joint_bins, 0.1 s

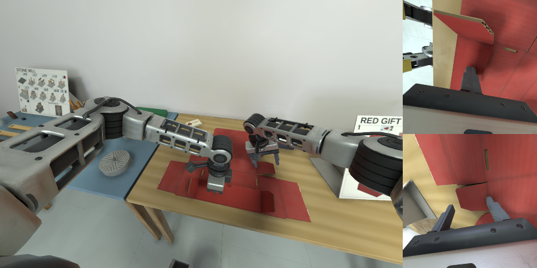R joints 79 12 -101 59 70 -93 48, 535 -164 797, 0 -44 -90, -4 90 -44, 74. L joints 81 19 -105 101 78 -74 -3, 374 30 790, 0 1 -100, 100 3 0, 0. Torso joints 377. Base. Camera 121 20 1260, 74 18 -64, 24 -97 0

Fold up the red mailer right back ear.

122 139 145 121 147 135 106 171 128 128 128 128 128 128 128 1 128 128 128 128
